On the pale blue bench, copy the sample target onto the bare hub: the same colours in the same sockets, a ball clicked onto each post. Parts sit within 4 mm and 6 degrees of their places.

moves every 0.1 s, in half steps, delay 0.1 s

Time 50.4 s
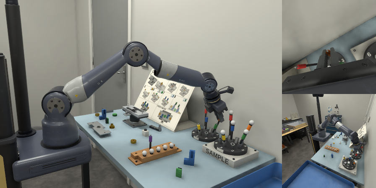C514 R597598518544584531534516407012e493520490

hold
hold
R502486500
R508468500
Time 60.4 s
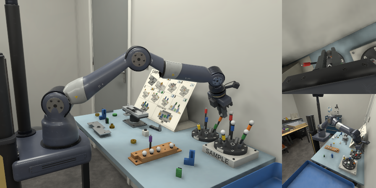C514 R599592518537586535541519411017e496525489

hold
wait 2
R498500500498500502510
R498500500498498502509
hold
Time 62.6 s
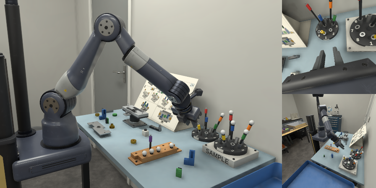C514 R554596490539574554576507435026e470496470

R418532456501480488500
R432538463502482492500
R457540478500488496500
R482534491500496498500
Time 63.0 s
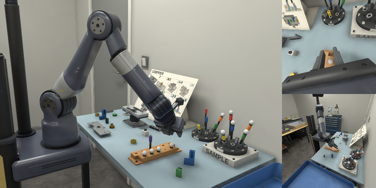C514 R537603481538570561585501447026e467496462

R494520498
hold
hold
hold
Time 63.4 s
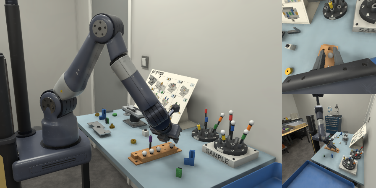C514 R534608479537569562586500448026e469498460

hold
hold
R500500500
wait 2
R498510500500498498500
R496522500
R496524500500500498500
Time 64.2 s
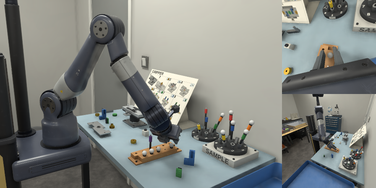C514 R534610479537569562586499449026e470498460

R498520500
R498512500
hold
hold
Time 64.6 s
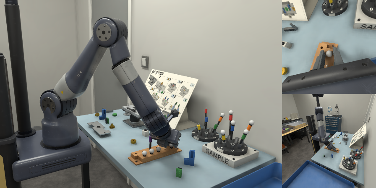C514 R534613479538569562586499449026e473501459

hold
R500500502500500500474
hold
R498498500
hold
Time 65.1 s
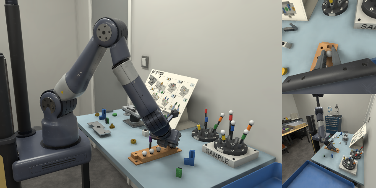C514 R534613480538569562586499449017e473501459

R500488502
R504470506
R515454519496498500500
R534448540494496502500
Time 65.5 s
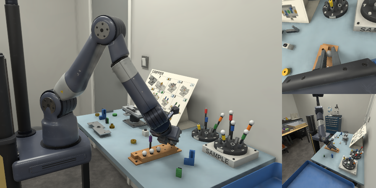C514 R535609480538569561586499449017e471499460

R551448560492494502500
R560452569490492503500
R562456573490492503500
R562462575490492504500
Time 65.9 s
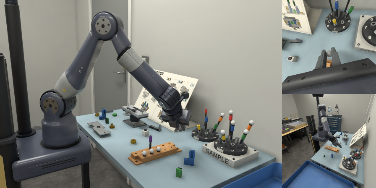C514 R546598494533574558588497453017e469496469

R564464575490492504500
R564464575490492503500
R564464575488492503500
R564464575488492503500
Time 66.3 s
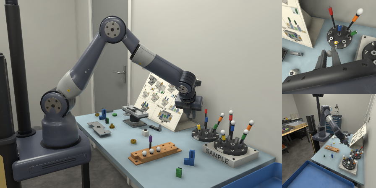C514 R560590510527580554591497459017e473498479

R564464577490492503500
R564466575490490503500
R564470573490490503500
R562476569490492503500
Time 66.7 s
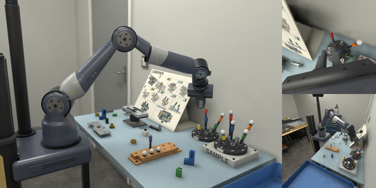C514 R575583527521585548594496466017e482506488

R549490554492494502500
R527512527496496500500
R512518507
R504508500500500500500
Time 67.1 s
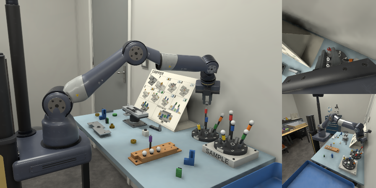C514 R584583536517588544595496470017e492520495

hold
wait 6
R498498500
R498500504498500498500
R498502508
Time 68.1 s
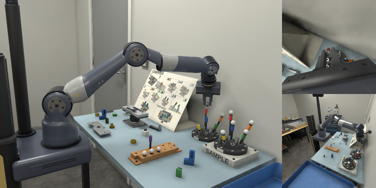C514 R585584536517588544595496470017e493521495

R499502510498500500500
R499502510498500500500
R499502510
R499502510
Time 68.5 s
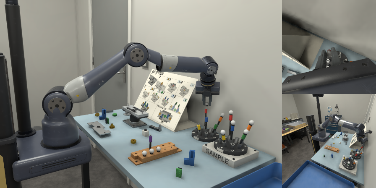C514 R585584538518589542595495470017e493522497

R498504508
R498504508
R498504508
R498504508
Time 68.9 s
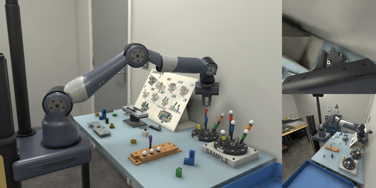C514 R585585540518589542595495470017e493523498

R498506504
R498506498
R498506496
R498506494
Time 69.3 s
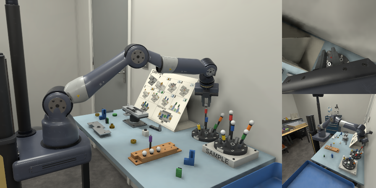C514 R585587541518589542595495470017e493523498

R498508494
R498508494
R498510496
R498512494498500500500
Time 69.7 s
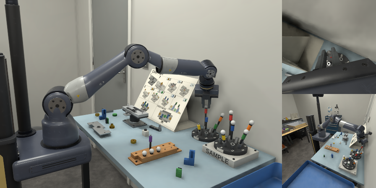C514 R585589541518589542595495470017e493523498

R496516492
R496522492
R496526490
R500500498500500500500
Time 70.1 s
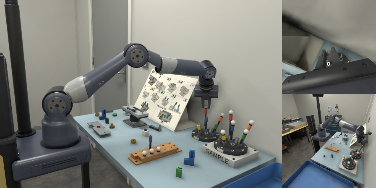C514 R585589540519588543595494470017e493523498

R500500500498500502500
hold
hold
hold
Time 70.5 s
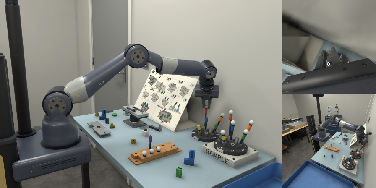C514 R585589541518589543595495470017e493523498

hold
R498500498498500500510
R496500498498500500509
hold
R498496498
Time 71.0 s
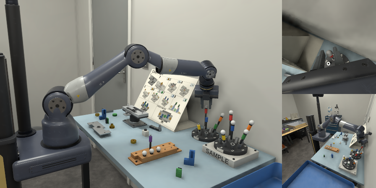C514 R585589540518589542595495470026e493523498

hold
R498482502
R494460506
R473458485502508500500
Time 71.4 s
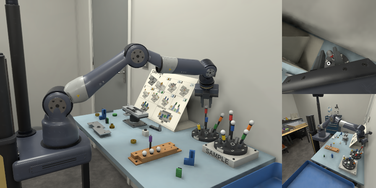C514 R585587541518589542595494470026e493523498

R446472453502516500500
R428486432504520500500
R422498424504520500500
R424508422502520500500
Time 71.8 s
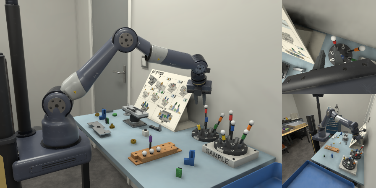C514 R573582530524588542591495458026e482507493

R424510422502520500500
R424510422502520500500
R424512420502520500500
R426512422504520500500
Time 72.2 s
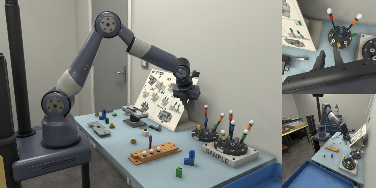C514 R556584513531587539583495445026e467494485

R426512422504520500500
R426512422502520500500
R424512420502520500500
R424512420502520500500
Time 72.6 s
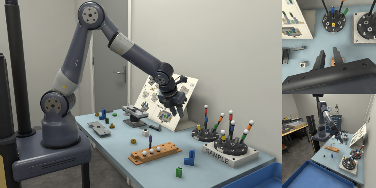C514 R542587498537585537575496434026e454486479

R426512424502520500500
R426514424504520500500
R426516422504520500500
R428522422502520500500
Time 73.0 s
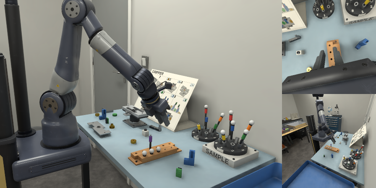C514 R523591479544584533562498422026e442482475

R430530425502520500500
R439544433502518500500
R451560446502514500500
R468562466500508502500
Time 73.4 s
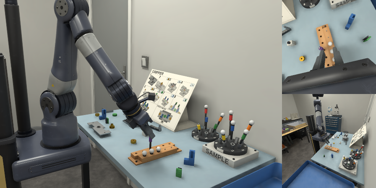C514 R510597465548583529552499414026e437481470

R485552487
R498530496
R500512500
hold
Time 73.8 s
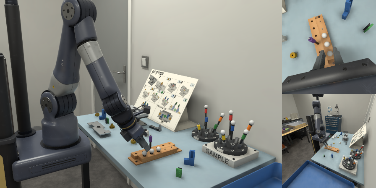C514 R506608460549583527549500413026e445485463

hold
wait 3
R502500502
hold
hold
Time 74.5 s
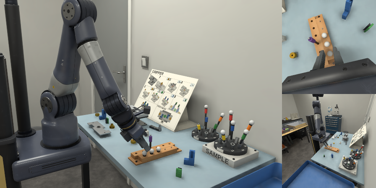C514 R506608460549583527549500413026e446485463

hold
R498512502500500498500
R498524502
R498526500
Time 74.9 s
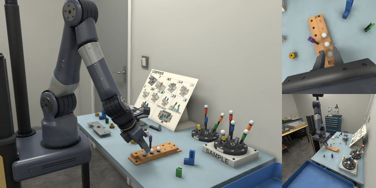C514 R506610461549583527549499413026e447485463

R498522500
R498514500
R500504500
hold
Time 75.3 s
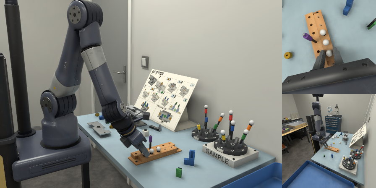C514 R506614461549583527549500413026e451488460

hold
R500498500500502500474
hold
hold
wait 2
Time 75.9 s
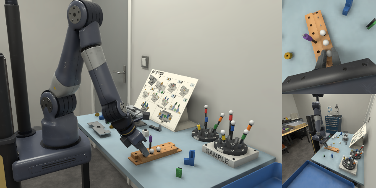C514 R506614461550583527548500412017e451488460

hold
R500488502
R502468502500498498500
R510444507
R525426519502496496500
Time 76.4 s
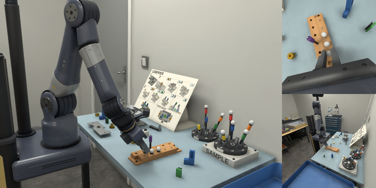C514 R506609461550582527549499413017e448486462

R544424536504492494500
R563436551504490492500
R577454560505488490500
R585466566505486488500
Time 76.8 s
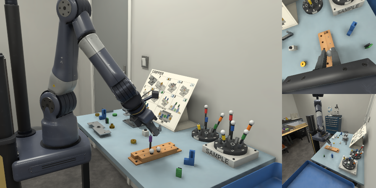C514 R515596468552580530553498415017e439482471

R588476570507486488500
R588482570507486488500
R588490570505486488500
R588496568505486488500
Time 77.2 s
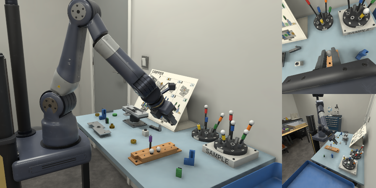C514 R534589483554574540561497421017e448484473

R590502570507486486500
R588508570507488486500
R581518566505488488500
R577526560505488490500
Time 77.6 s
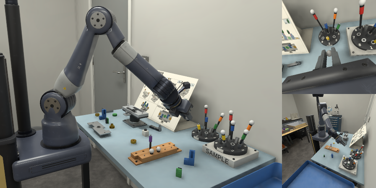C514 R556590500556566549570494428017e462491476

R562532547504492492500
R537538526502496494500
R519532513
hold
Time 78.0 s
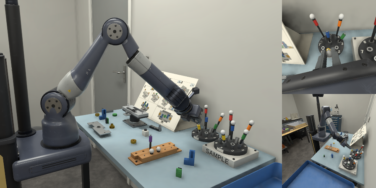C514 R567597509556563554573492432017e475500479

R500502498
hold
hold
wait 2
R496498498
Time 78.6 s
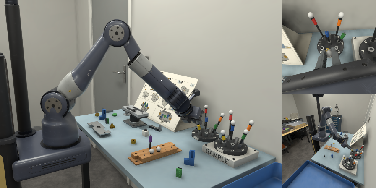C514 R568598509557562554573492432017e477501479

hold
hold
hold
R500498502502500498500
R500496506
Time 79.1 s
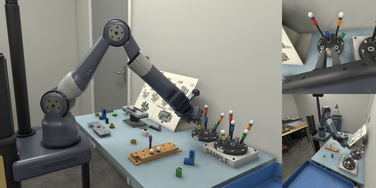C514 R567598509557562554573492432017e477501479

R501496510502500498500
R503496512502500498500
R503498512
R503500510
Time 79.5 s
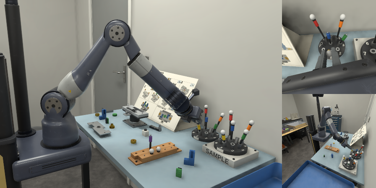C514 R568598511558561555573492432017e477501480

R503500510
R502502508
R500502504
R500504500
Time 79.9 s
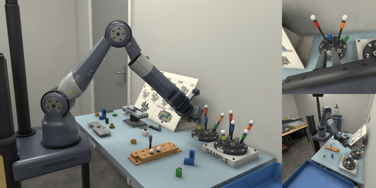C514 R569598514558561555573492432017e478502481

R500508500
R502510502
R502510502
R500510502
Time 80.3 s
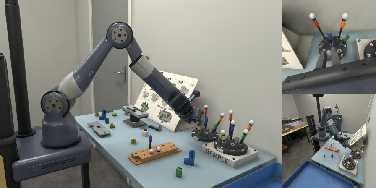C514 R570600514558561555573492432017e479503481

R500508500
R502514502
R504518502
R502522504
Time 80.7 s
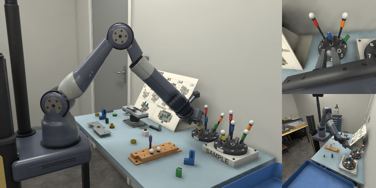C514 R570601514558560555573492432017e480504481

R500500500500500500500
hold
hold
hold
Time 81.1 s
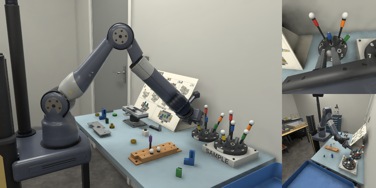C514 R570601514558560556573492432017e480504481

hold
hold
R500500500
hold
hold
hold
R500500500500500500510
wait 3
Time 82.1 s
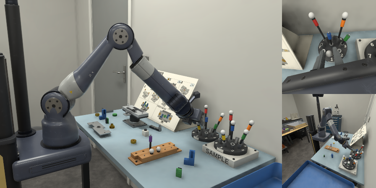C514 R570601514558560556573492432027e480504481

R496494498
R492480494
R484464491498500502500
R461460476496498504500
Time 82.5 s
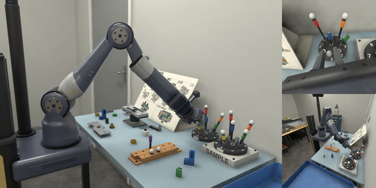C514 R570600514558560555573492432027e479503481

R438462461496498504500
R421476450496498506500
R413490444494496508500
R411498442493494510500
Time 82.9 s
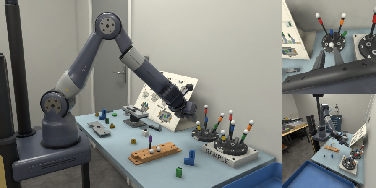C514 R560592507556563554574493433027e468494478

R413502442493496510500
R413504440493496510500
R415504436491494512500
R418504430491494512500
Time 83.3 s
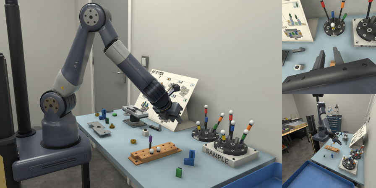C514 R538592493549570552576495436027e456488473

R422504426491494512500
R428510424491494514500
R434520421489494515500
R449542435491496512500
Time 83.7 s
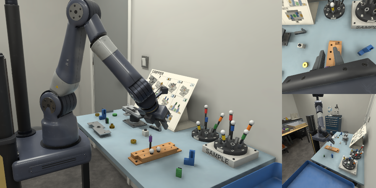C514 R521594477540578549579497439027e447485468

R464562452494498508500
R481564473496498506500
R492550490
R498526498
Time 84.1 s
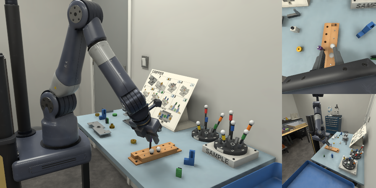C514 R513605466533582546581500441027e452488462

R498510500
hold
hold
hold
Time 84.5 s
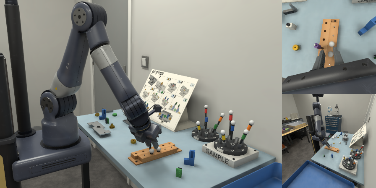C514 R513608466533583545581500441027e455489460

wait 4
R500510500498500498500
R500522500
R500526500
R500522498
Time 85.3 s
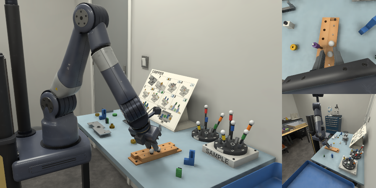C514 R513612466534583545581499441027e456490460

R498512500
hold
hold
R500500500
R500500500500500498473
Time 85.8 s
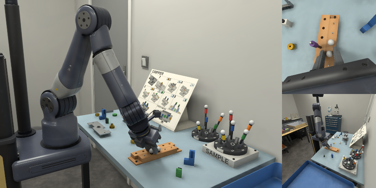C514 R513614466534583545581499441027e458492458

hold
hold
hold
hold
